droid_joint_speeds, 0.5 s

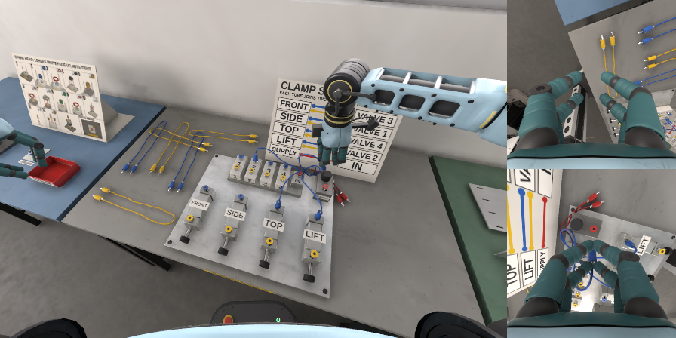R joints 105 44 -106 99 -85 89 56, 483 -213 197, -2 -14 -99, -100 4 1, 0, tips 19 -3 132, 19 8 133, -19 10 133, -19 -6 133. L joints 96 76 -88 67 -86 103 -43, 441 547 234, -8 -12 -99, 83 -56 0, 25, tips 19 20 131, 19 -20 131, -19 -20 131, -19 20 131. Torso joints 757. Base. Head -1 52. Camera 129 0 610, 62 -1 -79, -1 -100 0

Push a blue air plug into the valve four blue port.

[-0.33, -0.18, 0.29, -0.68, 0.43, -0.25, -0.90, 1.00, 0.000, 0.000, 0.000, 0.000, 0.000, 0.000, 0.000, 0.000, 0.000, 0.000, 0.000, 0.000, 0.00, 0.00, 0.00, 0.00, 0.00, 0.00, 0.00, 0.78, 0.000, 0.000, 0.000, 0.000, 0.000, 0.000, 0.000, 0.000, 0.000, 0.000, 0.000, 0.000, 0.000, 0.000, 0.000, 0.000, 0.00, 0.00]
